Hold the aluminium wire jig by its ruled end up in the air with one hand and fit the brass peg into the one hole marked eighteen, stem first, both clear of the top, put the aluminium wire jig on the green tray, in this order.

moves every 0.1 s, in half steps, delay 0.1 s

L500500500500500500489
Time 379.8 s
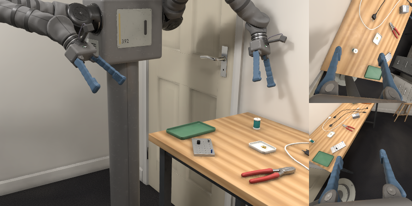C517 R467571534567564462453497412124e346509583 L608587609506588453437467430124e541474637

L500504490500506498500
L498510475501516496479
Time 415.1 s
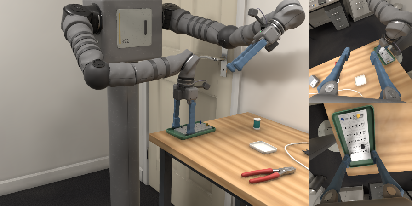C517 R527627589497600497558500418072e453567557 L565561557428566479494524597070e577545641

hold
hold
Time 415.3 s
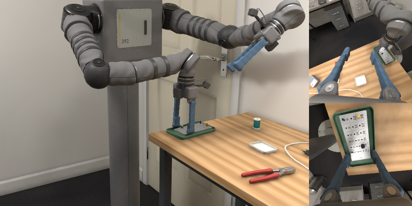C517 R527627589497600497558500418072e453566557 L565561557428566479494524597070e577545641

hold
R500486500
R500472500500500498500
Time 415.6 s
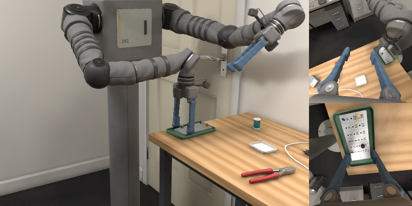C517 R527626589497600497558500418072e453566557 L565561557428566479494524597070e577545641

R500458500497500491500
R500452500495498483500
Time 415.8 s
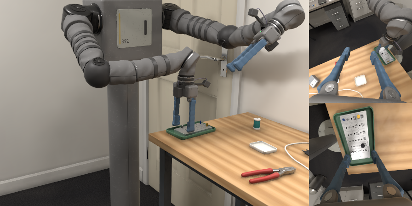C517 R527624589498600497558499418072e453564555 L565561557428566479494524597070e577545641

R498446502492496474500
R491440503489494468509
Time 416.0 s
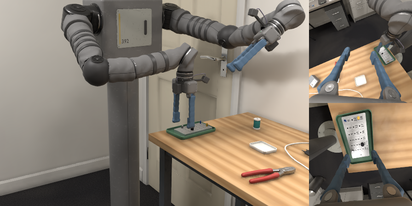C517 R527620589503600496558495419072e450563554 L565561557428566479494524597070e577545641

R483438507486494463500e440506482
R474438510486494461519
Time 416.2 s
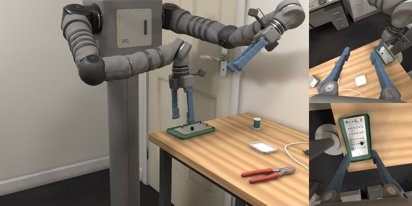C517 R527615589513599492559486420073e446563552 L565561557428566479494524597070e577545641

R468442513486494461500
R465446515486494463509
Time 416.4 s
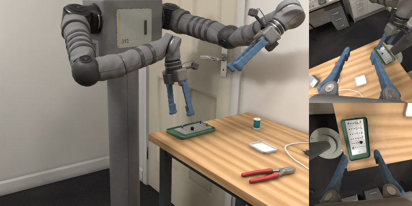C517 R524609590524596488558476422091e440564551 L565561557428566479494524597070e577545641

R469454515487494468500
R474462512490496474500
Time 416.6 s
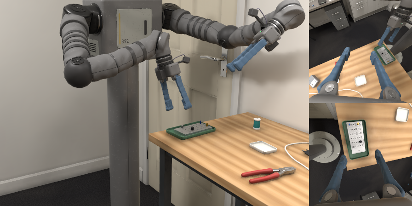C517 R521605591535593485556466424100e434565550 L565561557428566479494524597070e577545641

R485476506
R491488503
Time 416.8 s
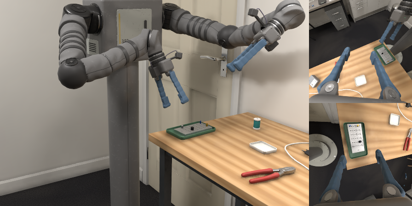C517 R519602592542589483554460426100e431565550 L565561557428566479494524597070e577545641

R498496502498500498500
hold
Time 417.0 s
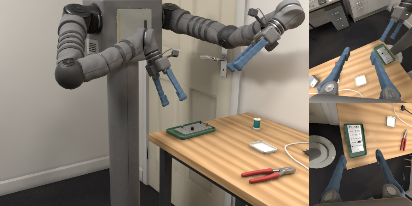C517 R519601592543588482554459426100e431565550 L565561557428566479494524597070e577545641

hold
hold
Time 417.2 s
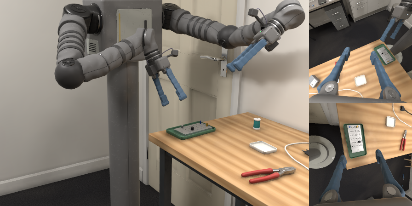C517 R519601592544588482553458426100e431565550 L565561557428566479494524597070e577545641

hold
hold
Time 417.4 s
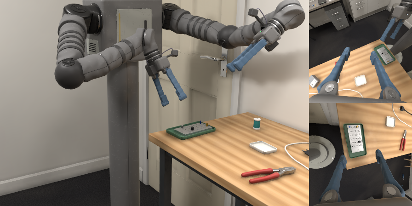C517 R519601592544588482553458426100e431565550 L565561557428566479494524597070e577545641

hold
hold
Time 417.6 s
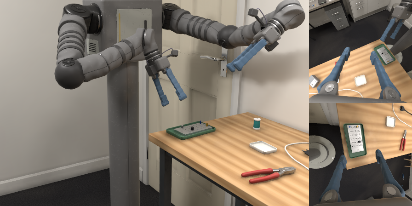C517 R519601592544588482553458426100e431565550 L565561557428566479494524597070e577545641

hold
hold
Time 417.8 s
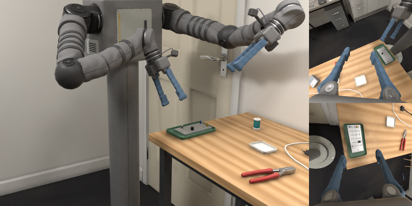C517 R519601592543588482553458426100e431565550 L565561557428566479494524597070e577545641

hold
hold
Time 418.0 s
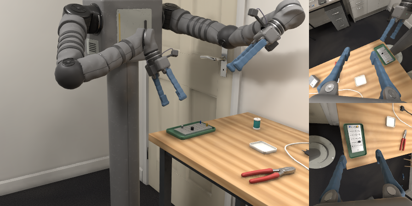C517 R519601592543588482553458426100e431565550 L565561557428566479494524597070e577545641

done
